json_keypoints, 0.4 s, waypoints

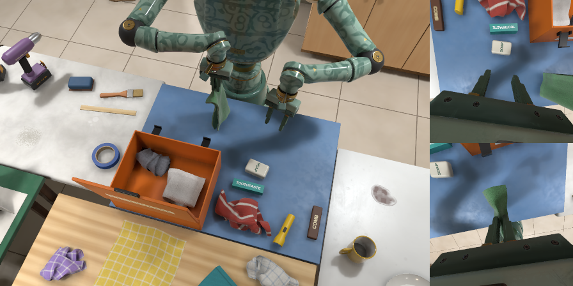R 347 -37 222, 10 0 -100, -3 -100 0, 9. L 437 203 199, 36 -12 -93, -31 -95 0, 46. Base. Camera 1173 196 1368, -46 -14 -88, -25 97 -2
{"right": {"points": [335.4, -37.0, 341.7, 347.7, -22.7, 222.4, 346.9, -51.4, 222.3]}, "left": {"points": [394.5, 218.0, 310.5, 427.0, 172.3, 199.4, 447.5, 234.7, 199.1]}, "base": [0.0, 0.0, 0.000]}

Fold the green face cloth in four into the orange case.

{"right": {"points": [347.6, -48.3, 399.3, 359.9, -36.1, 279.8, 358.8, -61.5, 279.8]}, "left": {"points": [394.5, 218.1, 310.4, 426.9, 172.4, 199.4, 447.4, 234.8, 199.1]}, "base": [-0.1, 0.0, 0.000]}
